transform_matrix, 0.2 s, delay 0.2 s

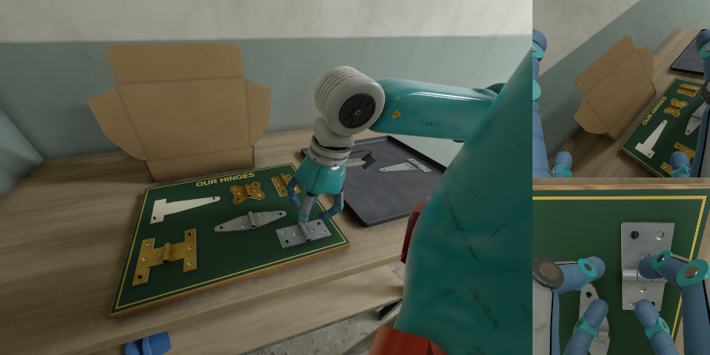R 255 -318 72, 9 1 -100, -24 97 -1, 37, tips 0 -26 123, 26 0 123, 0 25 123, -24 0 123. L 379 84 460, 30 -94 -17, -86 -35 37, 126, tips 0 73 123, 73 0 123, 0 -73 123, -73 0 123. Base. Head -47 38. Camera 135 -63 361, 54 -57 -62, -73 -68 0
right matrix: -0.966 -0.240 0.091 0.255 -0.241 0.971 0.010 -0.318 -0.091 -0.013 -0.996 0.072; gripper: 0.037; thumb: 0.000 -0.026 0.123; index: 0.026 0.000 0.123; middle: 0.000 0.025 0.123; ring: -0.024 0.000 0.123
left matrix: 0.401 -0.864 0.304 0.379 -0.035 -0.346 -0.937 0.084 0.916 0.365 -0.169 0.460; gripper: 0.126; thumb: 0.000 0.073 0.123; index: 0.073 0.000 0.123; middle: 0.000 -0.073 0.123; ring: -0.073 0.000 0.123
base: 0.000 0.000 0.000
head: -0.818 0.666

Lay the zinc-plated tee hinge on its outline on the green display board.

right matrix: -0.942 -0.209 0.263 0.265 -0.250 0.959 -0.132 -0.404 -0.225 -0.190 -0.956 0.094; gripper: 0.036; thumb: 0.000 -0.025 0.124; index: 0.025 0.000 0.124
left matrix: 0.400 -0.864 0.305 0.378 -0.035 -0.347 -0.937 0.083 0.916 0.364 -0.169 0.460
